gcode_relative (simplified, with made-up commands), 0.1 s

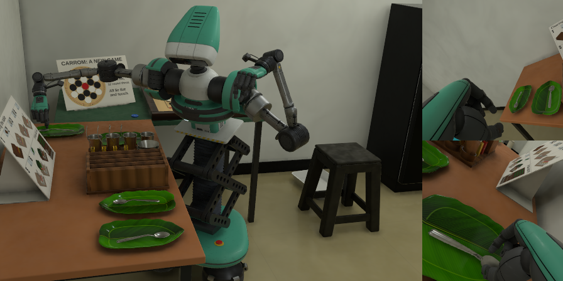R 378 -657 41, -6 8 -99, 75 67 1, 11, tips 14 28 125, 15 65 126, 6 44 74, -10 40 66, -21 39 59. L 370 330 350, 47 -9 -88, -87 14 -48, 8, tips 15 -30 125, 15 -63 126, 7 -44 74, -10 -40 66, -21 -39 59. Base. Camera 1864 1038 816, -82 -45 -36, -49 87 4

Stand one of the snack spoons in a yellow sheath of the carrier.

T1 G91 G1 X1.2 Y0.5 Z-0.4 A0.0 B0.0 C0.0 S11.3
T2 G91 G1 X0.0 Y0.0 Z0.0 A0.0 B0.0 C0.0 S8.5
